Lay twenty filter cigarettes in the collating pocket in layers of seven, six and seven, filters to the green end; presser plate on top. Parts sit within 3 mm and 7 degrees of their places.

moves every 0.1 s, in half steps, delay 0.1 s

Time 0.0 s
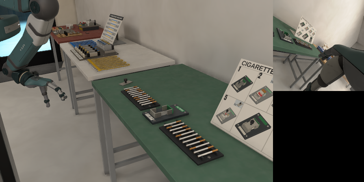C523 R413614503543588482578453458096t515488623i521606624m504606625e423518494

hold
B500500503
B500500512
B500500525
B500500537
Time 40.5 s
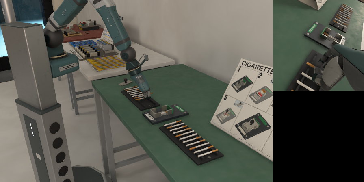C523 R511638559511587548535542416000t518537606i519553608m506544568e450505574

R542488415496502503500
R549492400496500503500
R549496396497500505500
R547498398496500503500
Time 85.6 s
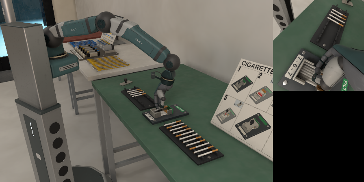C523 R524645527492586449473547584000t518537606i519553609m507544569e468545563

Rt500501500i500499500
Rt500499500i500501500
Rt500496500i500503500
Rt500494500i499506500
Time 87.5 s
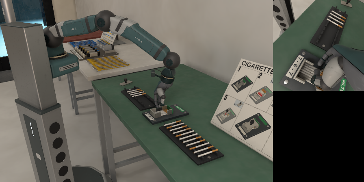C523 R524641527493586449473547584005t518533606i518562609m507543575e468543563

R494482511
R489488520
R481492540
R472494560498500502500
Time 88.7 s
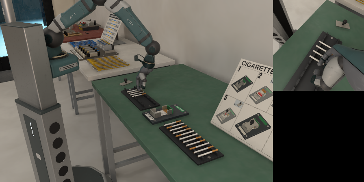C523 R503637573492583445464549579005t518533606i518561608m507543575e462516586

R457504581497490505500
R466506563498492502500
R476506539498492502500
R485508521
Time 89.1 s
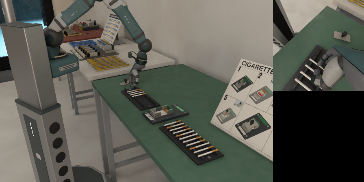C523 R494638590495582442457550575005t518533606i518561608m507543575e460512598

R495510507
R498512498
R499508496
R502504498
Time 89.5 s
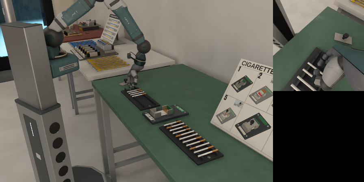C523 R493641592494581442455550574005t518533606i518561608m507543575e460512600

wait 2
R500500500
hold
R500502500
R500512498
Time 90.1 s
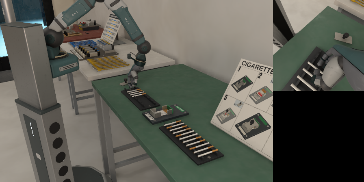C523 R493641592494581442456550574005t518533606i518561608m507543575e461513600

R500520498
R498522500
R500518500
R500512500
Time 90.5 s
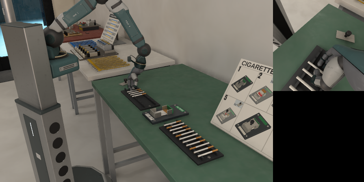C523 R493645592494581442455550574005t518533606i518561608m507543575e462515600

R500508500
hold
hold
Rt500504500i500496501
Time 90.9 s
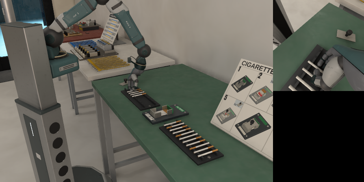C523 R493646591494581442455550574004t518533606i518560607m507543575e463516600

hold
Ri501496501
Rt500502500i501495500
Rt500502500i500500499
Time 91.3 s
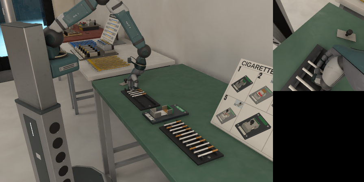C523 R493646591494581442455550574000t518536607i519556608m507543575e463516599

Rt500502500i500501500
Rt500504500
Rt500504500
Rt500500499i500499500m500500499
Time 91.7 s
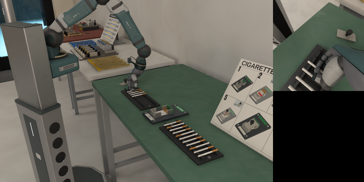C523 R493646592494581442456550574000t518539607i519556608m507543575e463516600

Rt500500499i500498499m500500497
R498498500t500501498i500496498
R500492500t500502499i500497499m500500497
R500486500m500500497
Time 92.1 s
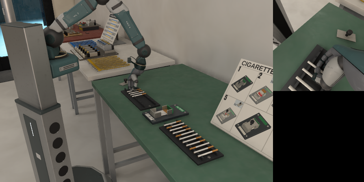C523 R493646592494581442456550574000t518538606i519555608m507544572e463516600

R500480500m500500497
R500476502
R500476502
R500482500
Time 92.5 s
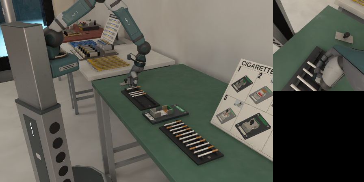C523 R493641592495581442456550574000t518538607i519554608m507544569e461513600

R500490500
R500496500
hold
hold
R505496491
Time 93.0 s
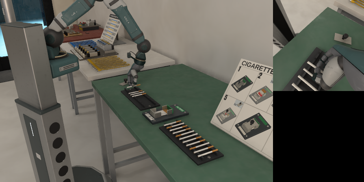C523 R493639592495581442456550574000t518538607i519554608m507544569e460512599

R510494478502502500500
R521492456502504500500
R529492436504506499500
R540494416506506499500
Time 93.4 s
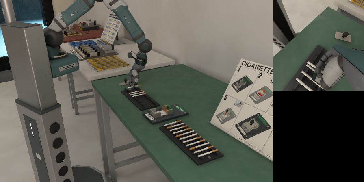C523 R495638586494582443457549576000t518538607i519554608m507544569e460512596

R548494402506506497500
R551494396506506497500
R551494396506504497500
R553496395506502497500
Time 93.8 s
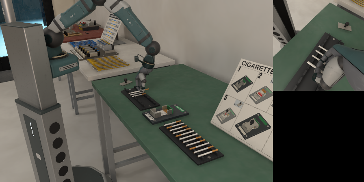C523 R505637565492585447461546580000t518538607i519554608m507544569e462517583

R553498395506500497500
R553500397505500495500
R552502401503498495500
R544502415503498495500
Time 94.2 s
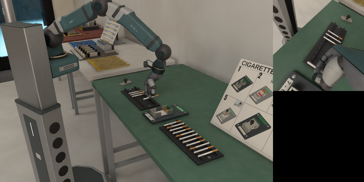C523 R516636541493587451463543582000t518538607i519554608m507544569e465528569

R535504433501498496500
R525506457501498496500
R516508475
R510510490
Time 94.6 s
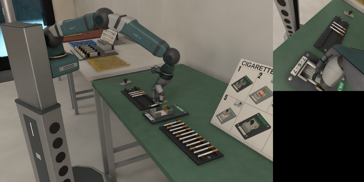C523 R523637525496588453462542583000t518538607i519554608m507544569e467542561

R504510499500498500500
R501508504
hold
R500502502
